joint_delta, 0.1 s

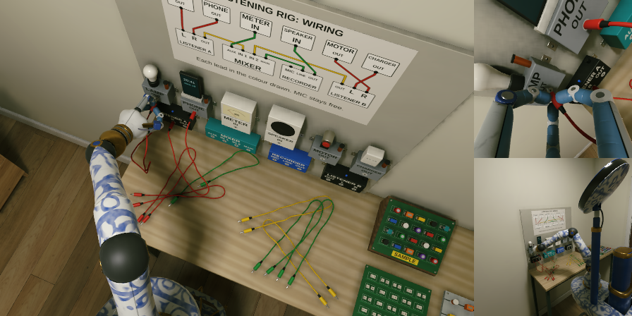R joints -16 25 28 98 84 -45 110, 653 269 250, 90 -5 -43, -43 5 -90, 9, tips 0 -12 132, 13 6 132, -10 6 131. Torso joints 461. Base. Camera 199 -172 1282, 35 13 -93, 38 -92 1

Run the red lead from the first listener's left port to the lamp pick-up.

R499495501506503498501491t500501499i484494488m516498489 B500500500
